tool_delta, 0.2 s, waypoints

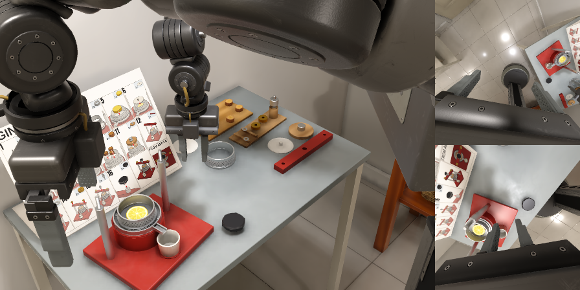R -69 697 870, -1 100 0, 100 1 -5, 34. L -168 391 390, 0 100 0, 1 0 100, 110. Base. Camera 909, -2 61 79, 100 2 0

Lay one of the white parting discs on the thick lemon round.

R546543501499500506500 L500501500500500500500
